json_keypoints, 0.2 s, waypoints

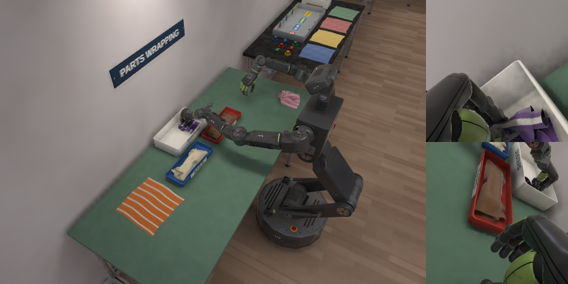R 533 -208 118, 0 0 -100, 31 95 0, 38, tips 15 20 124, 21 74 126, 4 73 125, -13 73 121, -28 75 109. L 797 177 42, 36 1 -93, -93 1 -36, 0, tips 12 -35 125, 20 -49 125, 4 -49 125, -13 -47 122, -28 -49 110. Base. Camera -154 1337 1407, 37 -58 -73, -85 -53 -1
{"right": {"points": [532.9, -208.0, 238.0, 523.9, -235.5, 118.0, 542.2, -180.2, 118.1], "thumb": [15.1, 20.2, 124.5], "index": [21.0, 73.5, 125.6], "middle": [3.9, 73.3, 125.2], "ring": [-12.5, 73.4, 121.3], "little": [-27.6, 75.4, 109.1]}, "left": {"points": [754.4, 175.9, 154.5, 787.7, 176.6, 38.8, 806.4, 176.5, 46.0], "thumb": [12.0, -34.7, 124.9], "index": [20.3, -48.6, 125.0], "middle": [3.6, -49.2, 125.2], "ring": [-12.9, -47.0, 121.6], "little": [-28.0, -49.0, 109.6]}, "base": [0.0, 0.0, 0.000]}

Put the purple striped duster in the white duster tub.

{"right": {"points": [532.9, -207.1, 238.1, 524.0, -234.8, 118.2, 542.2, -179.8, 118.1], "thumb": [15.1, 20.3, 124.5], "index": [20.4, 74.3, 124.6], "middle": [3.8, 73.6, 125.2], "ring": [-12.5, 73.4, 121.2], "little": [-27.4, 75.2, 109.0]}, "left": {"points": [754.1, 175.3, 155.5, 786.6, 176.0, 39.5, 805.3, 175.9, 46.5], "thumb": [16.9, -56.5, 117.4], "index": [19.6, -37.9, 120.9], "middle": [4.1, -45.5, 123.2], "ring": [-12.8, -47.6, 121.5], "little": [-27.8, -49.9, 109.6]}, "base": [0.1, -0.2, 0.000]}
